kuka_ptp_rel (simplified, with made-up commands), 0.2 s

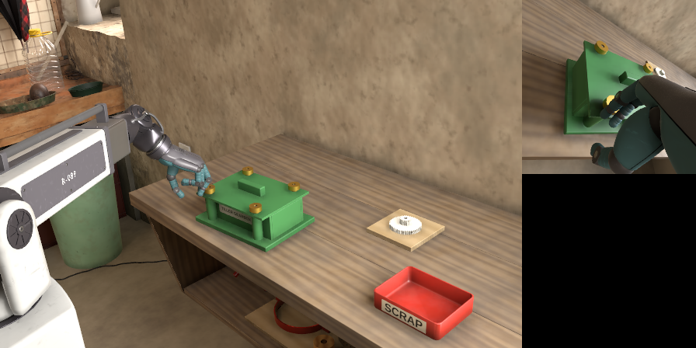R joints -24 84 76 -35 -69 72, 650 171 103, 0 0 -100, 78 -63 0, 32, tips 15 22 122, 24 71 123, 6 68 122, -9 31 79, -18 32 70. Torso joints 659. Base. Camera -258 -791 743, 70 57 -42, 60 -79 -7

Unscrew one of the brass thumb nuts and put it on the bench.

PTP_REL {A1 1.19, A2 -0.09, A3 -9.1, A4 0.24, A5 0.75, A6 -0.99}
GRIP(35.1)
SET_middle({middle_x 0.8, middle_y 3.9, middle_z 1.0})
